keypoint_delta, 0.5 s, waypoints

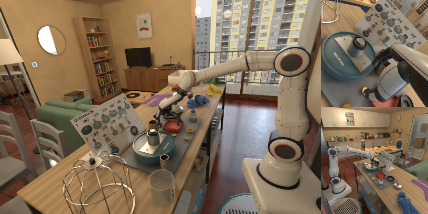R 13 477 835, 0 100 1, -100 0 8, 85, tips 21 13 176, 34 119 178, 9 119 178, -14 58 91, -31 57 81. Camera 1426, -3 40 92, 100 8 0

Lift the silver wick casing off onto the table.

R438443439500500544503501452t500499500i500500500m500500500r500499503l501499503
